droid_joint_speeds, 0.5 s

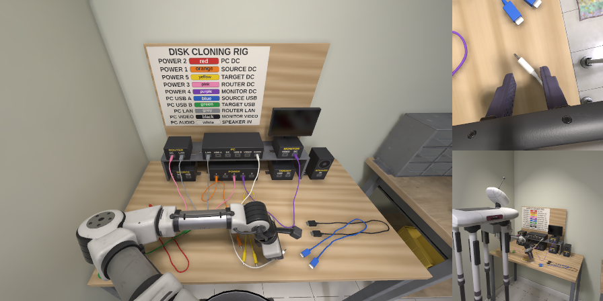R joints -69 80 106 145 -73 -63 4, 526 -120 57, 7 -43 -90, -99 -16 0, 34. Torso joints 666. Base. Camera 255 14 671, 78 13 -61, 16 -99 0

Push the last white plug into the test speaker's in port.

[0.13, -0.14, 0.12, 0.00, 0.40, -0.16, -0.62, 0.72, 0.000, 0.000, 0.000, 0.000]
